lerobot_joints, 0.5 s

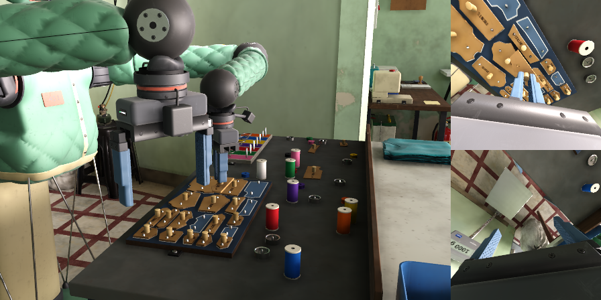R joints 110 60 -102 83 -81 95 -131, 842 -542 1042, 0 0 -100, 45 89 0, 110. L joints 94 19 -94 100 93 -87 -52, 718 -107 903, -1 1 -100, 73 -68 -1, 11. Torso joints 561. Camera 1152 -1035 1250, -40 88 -27, 91 41 -1
{"right_j1.pos": 109.6, "right_j2.pos": 60.0, "right_j3.pos": -102.5, "right_j4.pos": 83.0, "right_j5.pos": -81.2, "right_j6.pos": 95.4, "right_j7.pos": -130.8, "right_grip.pos": 100, "left_j1.pos": 93.7, "left_j2.pos": 18.8, "left_j3.pos": -93.5, "left_j4.pos": 99.9, "left_j5.pos": 92.8, "left_j6.pos": -87.3, "left_j7.pos": -51.8, "left_grip.pos": 10, "t1.pos": 561.1}

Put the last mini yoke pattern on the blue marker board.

{"right_j1.pos": 109.7, "right_j2.pos": 60.0, "right_j3.pos": -102.5, "right_j4.pos": 83.1, "right_j5.pos": -81.2, "right_j6.pos": 95.5, "right_j7.pos": -130.6, "right_grip.pos": 100, "left_j1.pos": 91.4, "left_j2.pos": 11.3, "left_j3.pos": -94.6, "left_j4.pos": 96.0, "left_j5.pos": 90.5, "left_j6.pos": -85.1, "left_j7.pos": -45.3, "left_grip.pos": 0, "t1.pos": 560.3}
